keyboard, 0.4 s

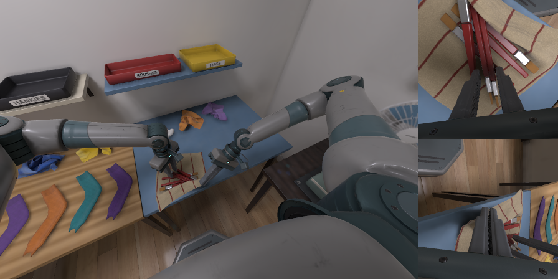R -26 592 261, -62 69 -37, -71 -69 -10, 2. L -177 613 320, 0 100 0, -43 0 -90, 28. Base. Head -23 49. Camera 649, 0 76 65, 100 0 0

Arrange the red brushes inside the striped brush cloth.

R> x2 L> a1 f3
